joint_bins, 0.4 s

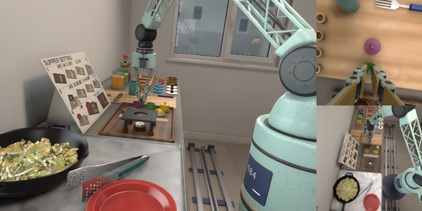R joints 60 46 100 0 35 43, 424 -691 44, 0 1 -100, -97 24 1, 13. Torso joints 145. Base. Camera 596 599 385, -20 -94 -28, -98 18 9

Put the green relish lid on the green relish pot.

128 125 128 128 131 128 11 128 128 128 128
